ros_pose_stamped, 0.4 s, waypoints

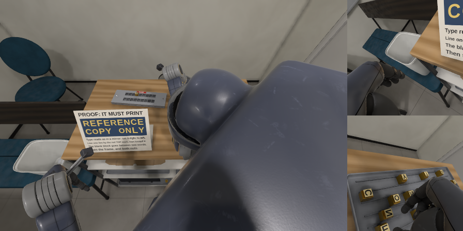R 284 -594 77, 2 0 -100, -21 -98 0, 13, tips 15 27 125, 15 67 126, 6 43 74, -9 40 66, -21 38 59. L 428 3 97, 0 0 -100, -100 0 0, 96, tips 15 12 123, 21 -106 124, 4 -106 125, -13 -107 122, -28 -104 102. Base. Head -62 54. Camera 66 -66 639, 27 -52 -81, -88 -47 0
right_pose: {position: {x: 0.2836, y: -0.5937, z: 0.0768}, orientation: {x: 0.994, y: -0.106, z: 0.012, w: 0.000}}
right_gripper: {position: 0.0134}
right_thumb: {thumb_x: 0.0149, thumb_y: 0.0267, thumb_z: 0.1248}
right_index: {index_x: 0.0152, index_y: 0.0668, index_z: 0.1257}
right_middle: {middle_x: 0.0061, middle_y: 0.0434, middle_z: 0.0739}
right_ring: {ring_x: -0.0095, ring_y: 0.0401, ring_z: 0.0659}
right_little: {little_x: -0.0214, little_y: 0.0385, little_z: 0.0591}
left_pose: {position: {x: 0.4284, y: 0.0035, z: 0.0971}, orientation: {x: 0.707, y: -0.707, z: -0.001, w: 0.000}}
left_gripper: {position: 0.0960}
left_thumb: {thumb_x: 0.0150, thumb_y: 0.0120, thumb_z: 0.1231}
left_index: {index_x: 0.0211, index_y: -0.1057, index_z: 0.1242}
left_middle: {middle_x: 0.0040, middle_y: -0.1062, middle_z: 0.1253}
left_ring: {ring_x: -0.0126, ring_y: -0.1069, ring_z: 0.1215}
left_little: {little_x: -0.0282, little_y: -0.1044, little_z: 0.1022}
base: {forward: 0.0000, left: 0.0000, turn_left: 0.000}
head: {pan: -1.083, tilt: 0.943}

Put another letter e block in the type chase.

right_pose: {position: {x: 0.2287, y: -0.6148, z: 0.0700}, orientation: {x: 0.944, y: -0.331, z: 0.001, w: 0.000}}
right_gripper: {position: 0.0136}
right_thumb: {thumb_x: 0.0150, thumb_y: 0.0265, thumb_z: 0.1248}
right_index: {index_x: 0.0150, index_y: 0.0666, index_z: 0.1256}
right_middle: {middle_x: 0.0065, middle_y: 0.0435, middle_z: 0.0733}
right_ring: {ring_x: -0.0096, ring_y: 0.0403, ring_z: 0.0653}
right_little: {little_x: -0.0209, little_y: 0.0386, little_z: 0.0585}
left_pose: {position: {x: 0.4284, y: 0.0035, z: 0.0971}, orientation: {x: 0.707, y: -0.707, z: -0.002, w: 0.001}}
base: {forward: 0.0002, left: 0.0001, turn_left: 0.000}
head: {pan: -1.081, tilt: 0.942}
